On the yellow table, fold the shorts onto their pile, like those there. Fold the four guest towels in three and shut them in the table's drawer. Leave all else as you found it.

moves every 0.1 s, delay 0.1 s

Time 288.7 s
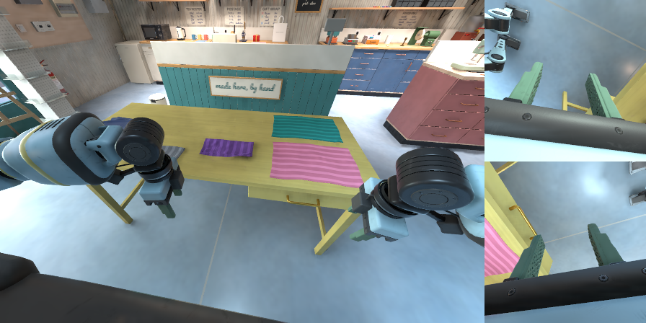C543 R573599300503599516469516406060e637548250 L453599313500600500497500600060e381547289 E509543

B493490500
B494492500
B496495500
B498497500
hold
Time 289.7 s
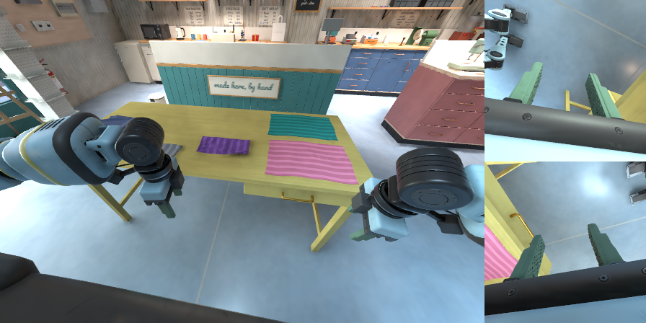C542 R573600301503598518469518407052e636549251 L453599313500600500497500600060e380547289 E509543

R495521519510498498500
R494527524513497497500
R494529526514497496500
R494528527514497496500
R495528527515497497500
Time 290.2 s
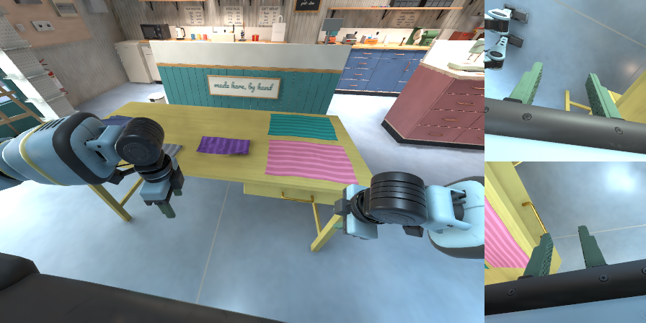C543 R570612312507592538475538411036e633557255 L453599313500600500497500600060e380547289 E509543

R495529526515496497500
R496528526514496496500
R496528526514497496500e490518507
R496528526514497497500e489519506
R496528526514498497500e488521506
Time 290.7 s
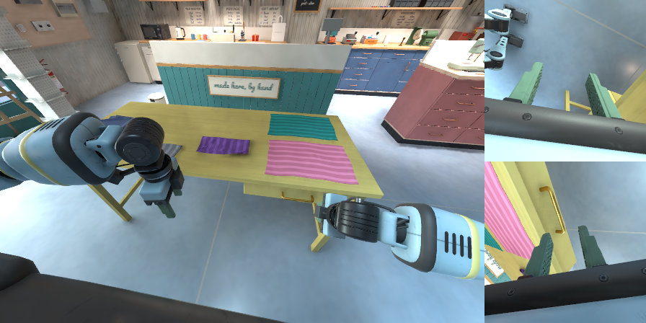C543 R567628326510579561484562423036e628568258 L453599313500600500497500600060e380547289 E509543

R497529525512499497500
R498528524511499498500
R498528524511499498500
R498530524511499498500
R499529524510499497500
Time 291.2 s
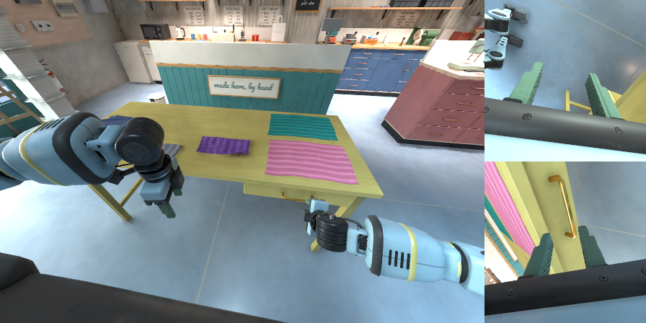C543 R565643340511563577489578438036e619581261 L453599313500600500497500600060e380547289 E509543

R500528523510500497500
R500522519509500498500e482516505
R500516514506500499500
R500508508503500500500
hold
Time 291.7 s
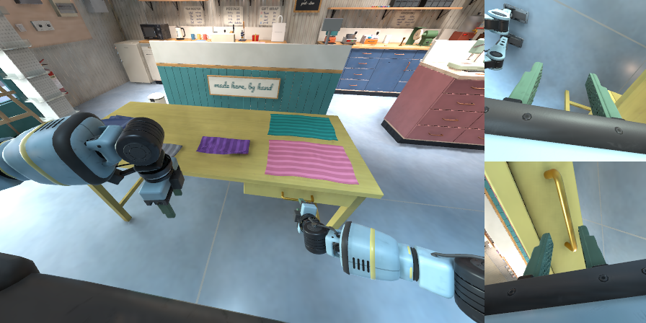C543 R565656350513550585493586450036e611589263 L453599313500600500497500600060e380547289 E509543

hold
hold
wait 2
R501502503
R501505507
R501507510
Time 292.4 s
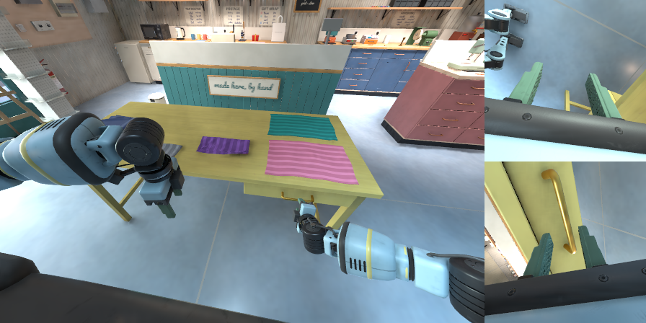C543 R566656351513550586492587450036e610589264 L453599313500600500497500600060e380547289 E509543

R502508513
R502509514
R502510514
R503510514500500499500
R502509513
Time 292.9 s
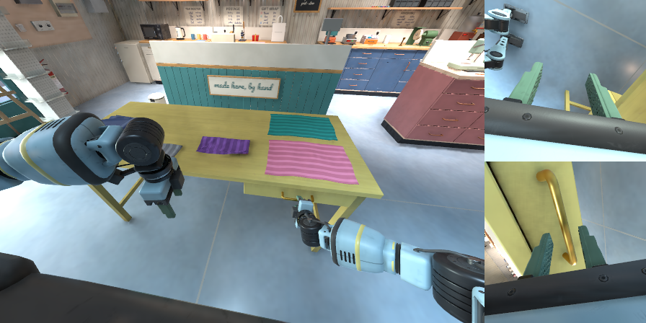C543 R567661359513550586493587451036e604592266 L453599313500600500497500600060e380547289 E509543

R501507510
R502505507
R501503504
hold
hold
